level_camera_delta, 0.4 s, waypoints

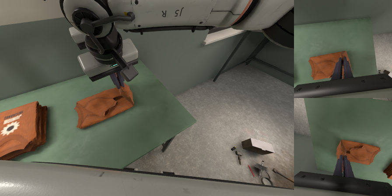R -104 274 281, -10 93 35, -87 9 -49, 5. L -166 272 391, 2 99 15, 87 -9 49, 7. Base. Head 5 52. Camera 1236, 0 79 62, 100 0 0

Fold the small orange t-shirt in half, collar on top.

R506500502500500500502 L508500502500500500499 B500500513 E499500
